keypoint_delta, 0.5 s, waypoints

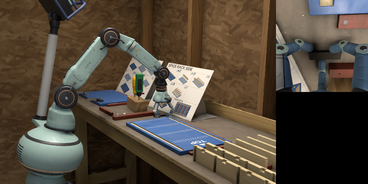R 132 550 2078, 1 100 0, -100 1 7, 38, tips 0 -29 131, 22 13 130, -22 13 131. Base. Camera 548, 0 19 98, 100 0 0

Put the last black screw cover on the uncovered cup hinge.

R500492500477501501521500498t500506499i494496499m505497499 B500500500
